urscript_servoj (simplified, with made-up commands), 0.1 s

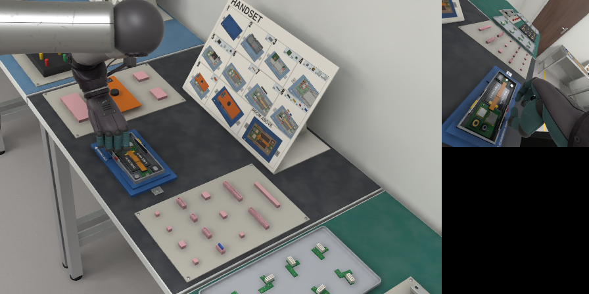R joints 25 92 52 106 74 -91 -3, 412 18 55, 0 0 -100, -2 -100 0, 5, tips 17 32 106, 18 62 108, 6 43 74, -10 40 66, -22 39 59. Torso joints 865. Base. Camera -64 -952 979, 48 59 -64, 81 -58 7
servoj([0.4447, 1.6013, 0.9000, 1.8438, 1.2899, -1.5849, -0.0499])
rq_move(241)
set_thumb([0.017, 0.032, 0.106])
set_index([0.018, 0.062, 0.108])
set_middle([0.006, 0.043, 0.074])
set_ring([-0.010, 0.040, 0.066])
set_little([-0.022, 0.039, 0.059])
set_torso([0.865])
set_base([0.000, 0.000, 0.0000])

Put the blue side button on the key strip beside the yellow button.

servoj([0.4853, 1.5773, 0.8861, 1.8599, 1.2792, -1.5662, -0.0761])
rq_move(221)
set_thumb([0.017, 0.027, 0.106])
set_index([0.018, 0.067, 0.107])
set_middle([0.006, 0.043, 0.073])
set_little([-0.021, 0.039, 0.059])
